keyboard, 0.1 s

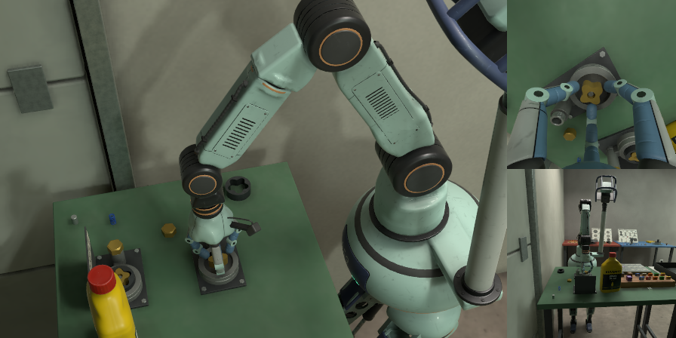R -82 1124 834, 8 100 -2, -76 5 -65, 41, tips 0 -29 146, 26 15 147, -23 14 146. Base. Camera 1172, -1 72 69, 100 1 0

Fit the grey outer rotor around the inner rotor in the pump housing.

> z7 thumb 0 1 0
